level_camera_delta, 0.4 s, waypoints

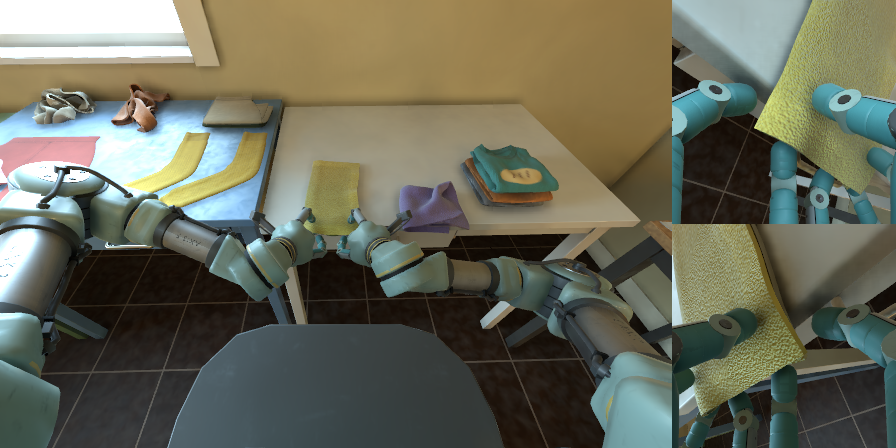R 42 495 406, -25 57 78, 17 82 -54, 39, tips 0 -27 146, 24 14 147, -24 14 147. L -62 493 407, 23 57 79, 16 -82 55, 39, tips 0 28 146, 24 -14 147, -24 -14 146. Base. Head 0 49. Camera 1295, 0 75 66, 100 0 0

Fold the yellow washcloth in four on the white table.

R499498501500500500491t500505498i493496497m507496497 L501498501500500500494t500498500i496502499m504502499 B500500500 E500499
